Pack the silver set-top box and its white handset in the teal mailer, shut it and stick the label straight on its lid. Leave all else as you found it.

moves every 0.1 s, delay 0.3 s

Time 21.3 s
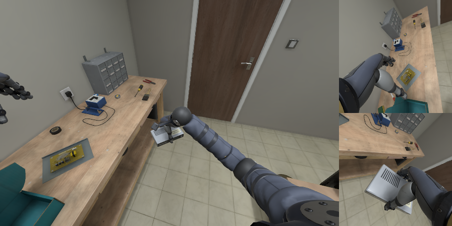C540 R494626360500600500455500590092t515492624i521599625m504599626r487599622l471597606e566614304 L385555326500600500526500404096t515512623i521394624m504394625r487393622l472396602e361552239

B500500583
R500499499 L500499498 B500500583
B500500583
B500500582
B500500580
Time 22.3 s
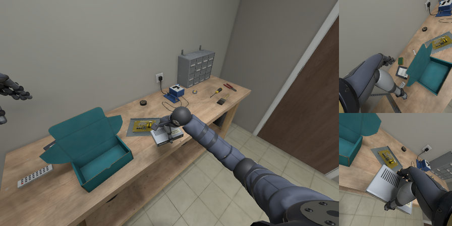C540 R494626360500600500455500590092t515492624i521599625m504599626r487599622l471597606e568614303 L385555326500600500526500404096t515512623i521394624m504394625r487393622l472396602e362552243

B500500549
Rt497527503m501491500l501499501 L502499500 B500500542
B500500534
R502499500 B500500526
L501500501 B500500518
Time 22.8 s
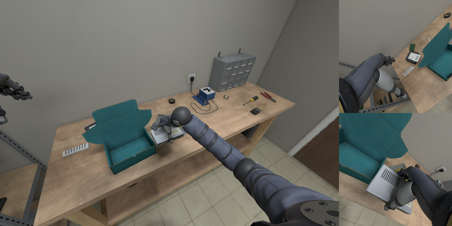C540 R494626360500600500455500590092t515492624i521599625m504599626r487599622l471597606e568614303 L385555326500600500526500404096t515512623i521394624m504394625r487393622l472396602e362552243

B500500510
R501500500 L502500501
hold
hold
hold
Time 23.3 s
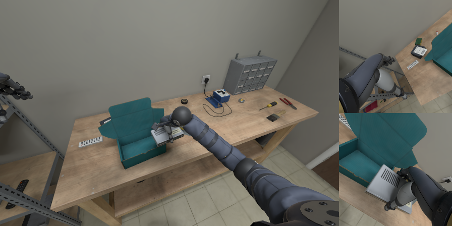C540 R495626360500600500456500590092t514492624i521599625m504599626r488599622l472596607e569614303 L385555326500600500526500404096t515512623i521394624m504394625r487393622l472396602e362552244

Rt499527503l499500500
hold
hold
hold
L500500501
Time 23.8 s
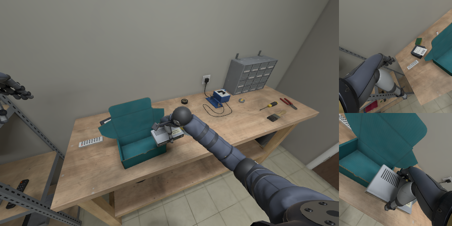C540 R495626360500600500455500590092t514492624i521599625m504599626r488599622l472596607e568614303 L386555327500600500526500404096t515512623i521394624m504394625r487393622l472396602e362552244

L499501507501500500500
L496503518503500499500
Rt500527503e501500500 L492507531505500498500e505511516
L488512543507499497500e508517521
L485520552508498497500e511521525
L482529557508497498500e515527528
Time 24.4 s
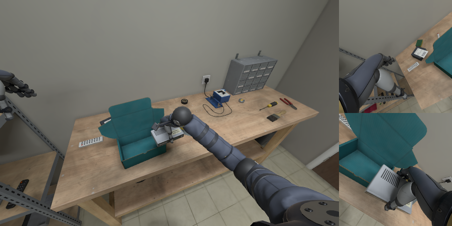C540 R495626360500600500456500590092t515492624i521599625m504598626r488599622l472596607e568614303 L384556334502600504526503404096t515512623i521394624m504394625r487393622l472396602e363554248

L480542558507497498500e519532530
L478557556506496499500e522537528
L478571550504495501500e525540525
L481583541501495502500e528542521
L486592530499495503500e530542517
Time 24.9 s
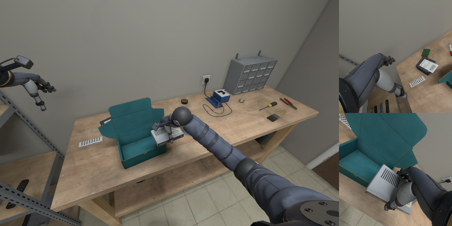C540 R495626360500600500456500590092t515492624i521599625m504598626r488599622l472596607e568614303 L375575365506598516532513406096t515512623i521394624m504394625r487393622l472396602e373569263

L492596519497496504500e530541512
L497592508496498504500e528536508
L502583500495499504500e525531504
L505568495495500503500e521525502
L505550494496500502500e516518501
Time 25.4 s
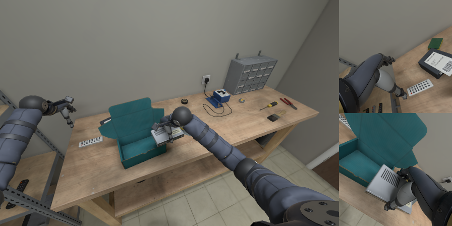C540 R495626360500600500456500590092t515492624i521599625m504598626r488599622l472596607e569613302 L369619379502599513537512408096t515512623i521394624m504394625r487393622l472396602e385586271

L503528496498500502500
L502511498
hold
hold
hold
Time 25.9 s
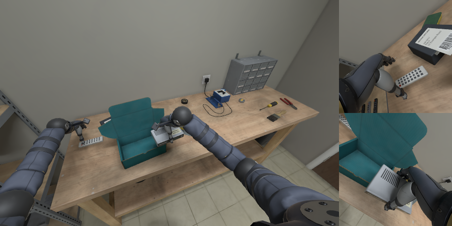C540 R495626360500600500456500590092t515492624i521599625m504598626r488599622l472596607e568613303 L370646377497600507537507407096t515512623i521394624m504394625r487393622l472396602e395597272

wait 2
R494502501 Lt500492501i500508501m500508500r500508500l500506503
R485504502 L500498500t500489501i500512501m500512500r500512500l500509505
R473508503 L500499500t500488501i500513501m500512500r500512500
R463512505500501500500 L500500500500501499500t500488500i500511500m500512500r500512500l501506503
R455515506t501527503m499491500 L500501500t500497500i500501500m500501500r500506500l501506502
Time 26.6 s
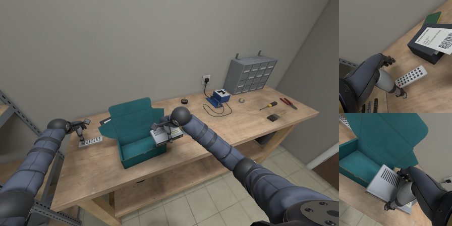C540 R493627360500600500455500590092t515492624i521599625m504598626r488599622l472596607e567614303 L370646377497600507537507407094t515508624i521400625m504398625r488398622l472399604e395598272

R453515506501501500500 L499500500500500500500t500487500i500506500m500503500r500506500l500507502
R455515505501501500500 L500500500t500498500i500499500r500504500l500504501
R460513505501501500500 Lt500488500i500506500m500505500r500503500l500503501
R470510504t498527503 Lt500501500i500502500m500503500
R480506503 Lt500495500l500501500
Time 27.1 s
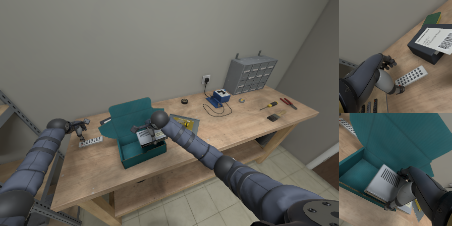C540 R469635364500600499457501590092t516492624i521599625m504598626r488598622l472596607e547614306 L370646377498600506536507407065t515491625i521412626m504410625r488413622l472411609e396597272

R491502501 Lt500504500m500502500
R498500500 Lm500502500
hold
hold
R500504500 L500506500
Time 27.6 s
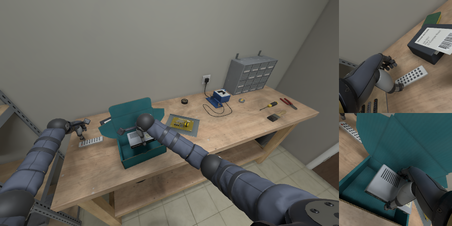C540 R460638365501600500457500590092t516492624i521599625m504598626r487598622l472596607e538612306 L370646377498600506536507407061t515490625i521415626m504414625r488414622l472412609e396597273

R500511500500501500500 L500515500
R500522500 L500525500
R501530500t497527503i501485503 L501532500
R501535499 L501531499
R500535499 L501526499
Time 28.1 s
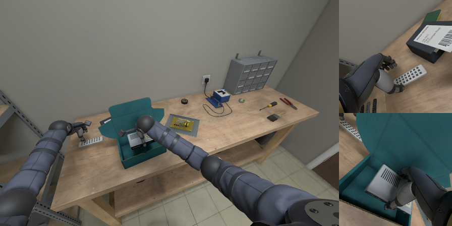C540 R460642366500600500458500591092t516492624i521599625m504598626r487598622l472596607e538613305 L370650377498600506536507407062t515491625i521415626m504414625r488414622l472412609e396598273

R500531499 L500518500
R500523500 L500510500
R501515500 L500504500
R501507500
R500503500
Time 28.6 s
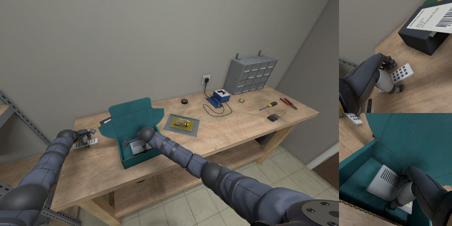C540 R460661365500600500458500591093t515492624i521600626m504598626r488598622l472596607e538618300 L370664377498600506536507407062t515492625i521415626m504414625r488414622l472412609e402598277

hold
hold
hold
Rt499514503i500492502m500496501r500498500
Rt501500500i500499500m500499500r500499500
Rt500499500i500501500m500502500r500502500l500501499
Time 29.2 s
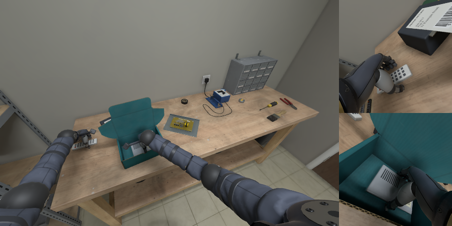C540 R460663366500600500458500591094t515490624i521600625m504599626r487599622l472596607e538618300 L370664377498600506536507407062t515492625i521415626m504414625r488414622l472412609e402597278

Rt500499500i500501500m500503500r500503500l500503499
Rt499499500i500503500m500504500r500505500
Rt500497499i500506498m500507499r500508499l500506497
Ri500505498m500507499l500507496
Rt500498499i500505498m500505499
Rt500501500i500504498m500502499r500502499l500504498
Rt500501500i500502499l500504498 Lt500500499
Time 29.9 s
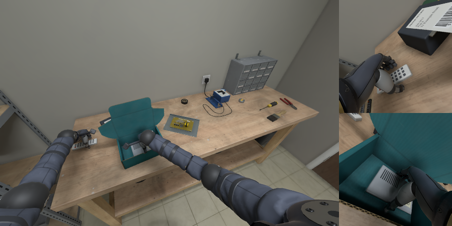C540 R460663366500600500458500591096t515485622i521606624m504605626r487606622l472599605e538618300 L370664377498600506536507407062t515492625i521415626m504414625r488414622l472412609e402597278

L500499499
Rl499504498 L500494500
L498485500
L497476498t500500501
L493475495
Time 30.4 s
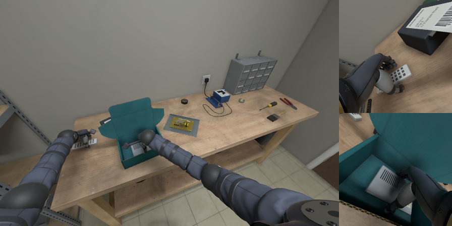C540 R460663366500600500458500591096t515486622i521605624m504608624r487609621l473604602e538618300 L371664377498600506536507407062t515492624i521415626m504414625r488414622l472412609e402598277

L486481492
Ri500503499 L483489491
L484497492
L489501494
L495501497
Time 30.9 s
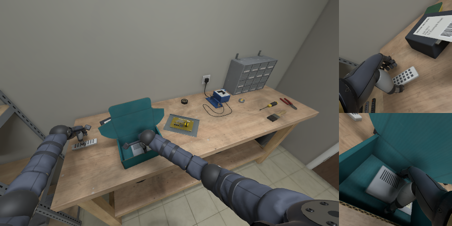C540 R460663366500600500458500591096t515486622i521605624m504608624r487609621l472605602e538618300 L366654375497600507536507407062t515492625i521415626m504414625r488414622l472412609e395598272

hold
hold
L501504500
L501509500
L501514500
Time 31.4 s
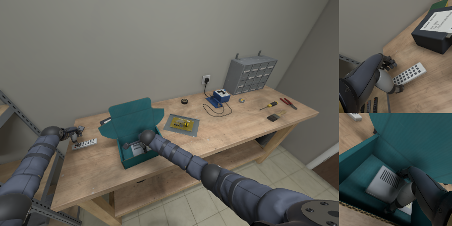C540 R460663365500600500458500591096t515485622i521608623m504608624r487609621l472605602e538618300 L362654373498600506536507407062t515492625i521415626m504414625r488414622l472412609e394598271

L500518500
L500518500
L501516500
L501512500
L500507500
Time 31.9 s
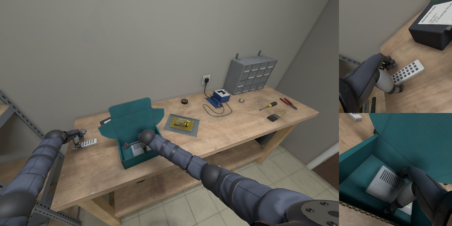C540 R460663365500600500458500591096t515485622i521608623m504608624r487609621l472605602e538618300 L362661373498600506536507407062t515492625i521415626m504414625r488414622l472412609e397598273

L500503500
hold
hold
L500501500t500497500i500503500m500504500r500504500l500505500
L500500500t500489500i500511500m500512500r500512500l500513500
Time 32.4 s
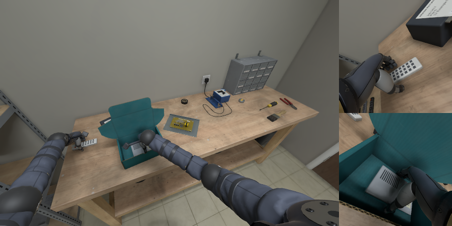C540 R460663366500600500458500591096t515485622i521608623m504608624r487609621l472605602e538618300 L362664373498600506536507407063t515492625i521415626m504414625r488414622l472412609e398597275

Lt500489500i500511500m500512500r500512500l500513500
R500499500 L500499500t500489500i500512500m500512500r500512500l500511500
R500493500 L500496500t500490500i500506500m500505500r500505500
R500486500e503496505 L500492499t500497500i500506500m500505500r500505500
R501475500e504494508 L501482498t500496499i500504499m500502499r500505500l500503500
R501466500e503493509 L504475494t501485496i500509497m500504498r500502499l500503500
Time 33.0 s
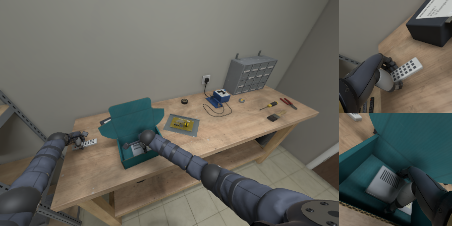C540 R460662365500600500458500591096t515485622i521608623m504608624r487609621l472605602e538618300 L362664373498600506536507407037t515481625i521428626m504428626r488429622l472428609e398598275

R503460499499500501500e503492509 L511472487t502475493i500512497m500505498r500503499
R508457500499500502500t500504502i500494502m500496501r500496501l500496502 L519475479500499500500t501477494i500510497
R517457501498500504500t500512503i500487502m500488501r500488501l500490505 L529479472t501477494i499513497m500507498r500502500l500503500
R526458503496500507500l500490505e526492512 L538482469500499499500t500478495
R532459505495500509500t500510501i500490500m500488500r500487500l500488504e531491512 L543483471t500479495r500503499l500502500e493514469
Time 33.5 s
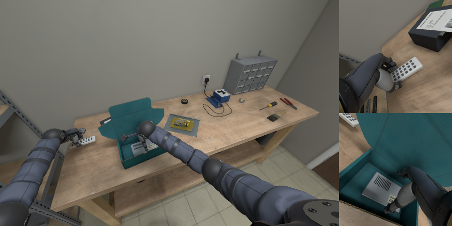C540 R461646365499600500458500591096t515485622i521608623m504608624r487609621l472605602e540615303 L366653369497600507537507407035t516479624i521429625m504429625r487430621l472432609e393602267

R536460508495500510500t500512500i500489500m500488500r500488500l500487502 L546484474499499500500i500513497
R536461512494500510500t500511500i500489500m500488500r500488500l500488501 L548486477t500480495
R534461516494500511500t500511500i500489500m500488500r500488500l499493499 L549486480t500481496i500512498m500506499
R531462522494500512500t500511500i500489500m500488500r500488500l499493499 L550487485500500499500t500482496i500511498r501502500
R529465528494500512500t500510500i500488500m500488500r500488500l499490500 L551488489500499499500
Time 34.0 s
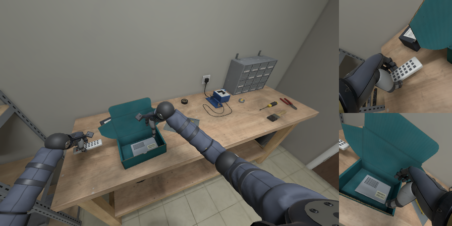C540 R477621368483598492458500591067t515505625i521586626m504587625r487588621l473581610e555610309 L389643352497600507539507408035t516479624i521429625m504430625r487430621l472434609e389612248

R525471535493500512500t500510500i500488500m500488500r500488500l500490500 L553490493t499483496m501505498
R519478542493500512500t500510500i500489500m500489500r500489500l500495500 L553492498t499484497i500510498
R511487548494500512500t500511500i500494500m500495500r500495500l500497500 L553494504499500500500t499485497i500509498
R505495548495500511500t500501500i500498500m500499500r500496500 L552496510499499500500m500504499e528504525
R501501540496500509500t500507498i500494499m500496499 L550499516e530501528
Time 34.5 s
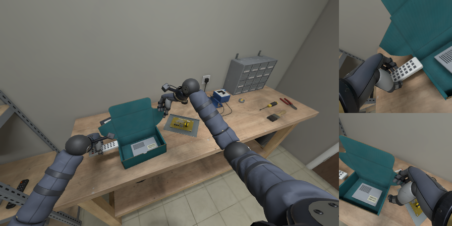C540 R490605382463591482458501591037t515518625i521570626m504571625r487571622l472569609e560604314 L414638346497600507540507409035t515480624i521430626m504430625r488430622l472434609e395617248

R498503529498500506500t500504500i500499500m500498500 L548501521e532499529
R498503516t500507499i500497499 L544503525e533497528
R499502506500501501500t501511497i500495498m500498499 L538504526500499500500e531494525
R500501501500501500500t500500501i500501500m501500500 L527504520e523494519
Rt500497501 L517503514
